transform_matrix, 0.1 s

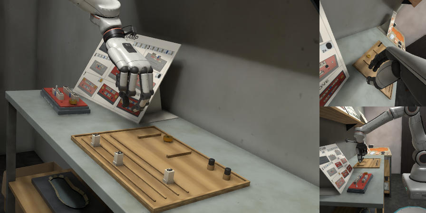R 589 -148 89, 0 -1 -100, 20 -98 1, 29, tips 21 41 177, 34 92 178, 9 92 178, -14 57 93, -30 55 85. Base. Camera 15 -1037 388, 58 76 -27, 81 -58 12
matrix: 0.979 0.202 0.000 0.589 0.202 -0.979 -0.012 -0.148 -0.002 0.012 -1.000 0.089; gripper: 0.029; thumb: 0.021 0.041 0.177; index: 0.034 0.092 0.178; middle: 0.009 0.092 0.178; ring: -0.014 0.057 0.093; little: -0.030 0.055 0.085
base: 0.000 0.000 0.000

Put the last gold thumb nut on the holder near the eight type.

matrix: 0.973 0.231 0.011 0.615 0.231 -0.972 -0.028 -0.207 0.004 0.030 -1.000 0.084; little: -0.030 0.056 0.085
